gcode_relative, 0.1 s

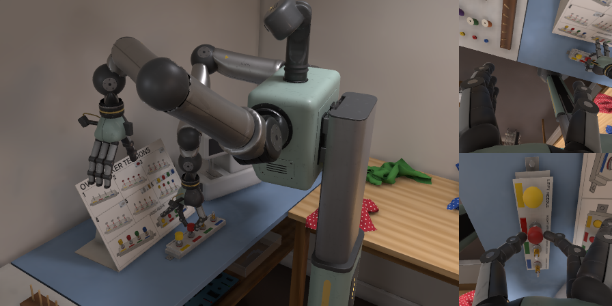R 375 10 73, 0 1 -100, 98 -18 0, 27, tips 0 -24 145, 23 102 129, 0 21 147, -23 103 129. L 410 341 428, 0 0 -100, 0 -100 0, 126, tips 0 76 145, 23 -74 147, 0 -74 147, -23 -74 147. Base. Camera -327 1329 1047, 36 -83 -43, -92 -40 2

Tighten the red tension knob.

T1 G91 G1 X0.0 Y0.0 Z0.0 A0.0 B0.0 C0.0 S8.2
T1 M100 (thumb) 0.0 1.7 -0.4
T1 M100 (middle) 0.0 -3.5 -0.9
